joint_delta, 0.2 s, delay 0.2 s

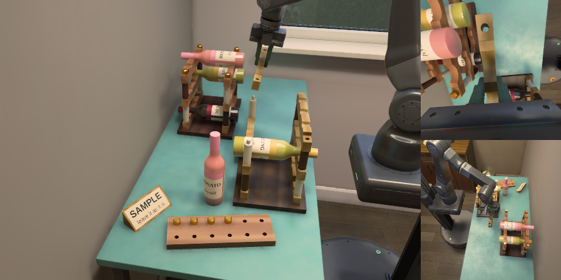R joints 20 26 86 2 60 -110, 498 -224 284, 13 -2 -99, -99 2 -13, 21. Torso joints 485. Base. Camera 452 985 757, 15 -82 -55, -98 -19 1

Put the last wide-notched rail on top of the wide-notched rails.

R372468533486530620479 B500500500
